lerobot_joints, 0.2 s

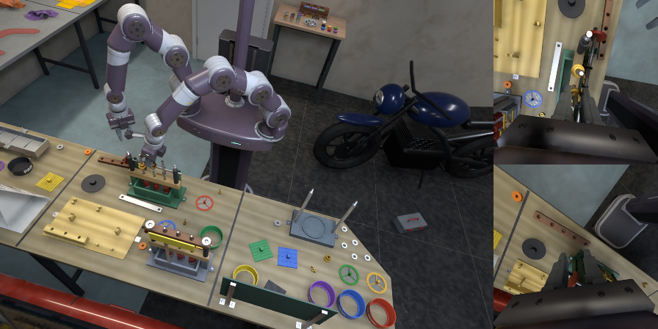R joints 52 12 22 129 2 17 -99, 227 -398 199, 1 0 -100, -72 70 -1, 30. L joints -53 39 11 86 14 34 133, 331 -230 215, -1 -23 -97, -100 0 1, 20. Torso joints 721. Base. Camera 976 208 1132, -64 -6 -77, -25 96 13
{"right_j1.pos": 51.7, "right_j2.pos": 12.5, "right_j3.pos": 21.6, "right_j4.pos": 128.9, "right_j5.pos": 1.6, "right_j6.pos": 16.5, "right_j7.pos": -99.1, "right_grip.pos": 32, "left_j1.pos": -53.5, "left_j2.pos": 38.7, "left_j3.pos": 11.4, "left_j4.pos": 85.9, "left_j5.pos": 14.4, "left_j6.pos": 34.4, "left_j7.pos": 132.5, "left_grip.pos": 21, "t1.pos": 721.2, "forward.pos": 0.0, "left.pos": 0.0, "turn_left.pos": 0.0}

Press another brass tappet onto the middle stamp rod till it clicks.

{"right_j1.pos": 51.7, "right_j2.pos": 12.5, "right_j3.pos": 21.6, "right_j4.pos": 128.9, "right_j5.pos": 1.6, "right_j6.pos": 16.5, "right_j7.pos": -99.1, "right_grip.pos": 32, "left_j1.pos": -53.6, "left_j2.pos": 40.0, "left_j3.pos": 12.3, "left_j4.pos": 85.7, "left_j5.pos": 15.2, "left_j6.pos": 32.5, "left_j7.pos": 131.7, "left_grip.pos": 0, "t1.pos": 721.2, "forward.pos": -0.2, "left.pos": -0.2, "turn_left.pos": 0.0}
